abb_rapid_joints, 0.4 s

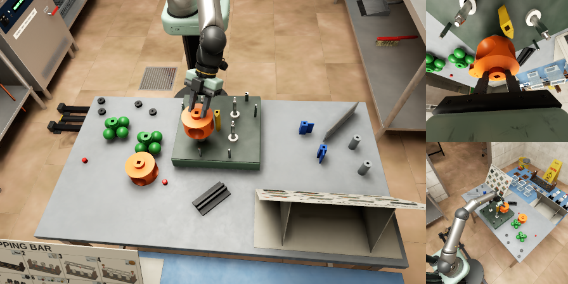R joints -30 52 -21 62 -8 47 53, 765 171 203, 45 -24 -86, 47 88 0, 37. Torso joints 580. Base. Camera 1370 330 912, -56 -11 -82, -10 99 -7
MoveAbsJ [-30.5,51.7,-21.3,61.9,-8.3,47.3,52.8], vmax, fine, tool0;
g_MoveTo 37.1;
Set_torso [580.2];
Set_base [0.0,0.0,0.0];

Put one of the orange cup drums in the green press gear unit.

MoveAbsJ [-31.0,54.6,-21.7,64.6,-8.5,42.1,54.8], vmax, fine, tool0;
g_MoveTo 26.4;
Set_base [0.0,0.2,0.0];
